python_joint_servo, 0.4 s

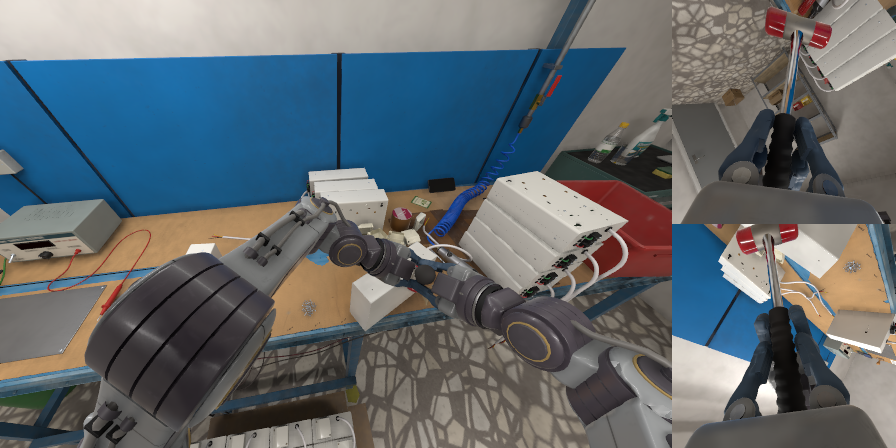R joints 133 -17 12 53 -52 -23 -59, 485 141 378, 19 83 -53, -73 -24 -64, 24. L joints 152 -14 -31 102 -63 2 -66, 503 155 351, 66 -51 -55, 73 25 64, 22. Torso joints 552. Base. Head 50 43. Camera 213 63 726, 47 56 -68, 77 -64 0
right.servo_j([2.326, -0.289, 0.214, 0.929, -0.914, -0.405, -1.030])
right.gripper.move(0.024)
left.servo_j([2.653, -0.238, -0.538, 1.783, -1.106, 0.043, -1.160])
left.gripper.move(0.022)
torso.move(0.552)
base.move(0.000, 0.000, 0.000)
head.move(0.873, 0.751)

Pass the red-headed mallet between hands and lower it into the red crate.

right.servo_j([2.326, -0.289, 0.213, 0.933, -0.915, -0.403, -1.031])
right.gripper.move(0.000)
left.servo_j([2.652, -0.236, -0.540, 1.777, -1.107, 0.039, -1.158])
left.gripper.move(0.056)
